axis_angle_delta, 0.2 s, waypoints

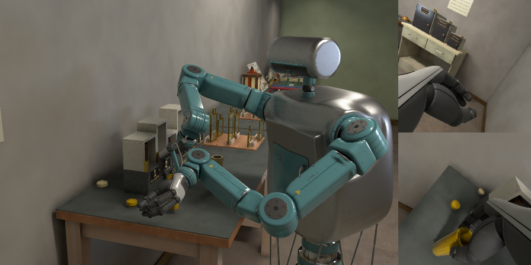R 475 -198 115, -6 8 -100, 59 -80 -10, 33, tips 15 21 124, 21 68 125, 4 70 126. L 647 107 169, 93 1 -38, 1 -100 0, 14, tips 15 -33 124, 21 -62 125, 4 -61 125. Base. Camera 883 1066 612, -36 -90 -25, -93 37 1

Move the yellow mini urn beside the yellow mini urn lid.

right position: 0.0 0.1 -0.2; rotation: -1.00 -0.07 0.01 0.5; gripper: 1.8; thumb: 0.1 2.0 -0.4; index: -0.1 -1.4 -0.4; middle: 0.0 -0.7 -0.2
left position: 0.0 0.0 0.0; gripper: 1.4; thumb: 0.0 0.0 0.0; index: 0.0 0.0 0.0; middle: 0.0 0.0 -0.1
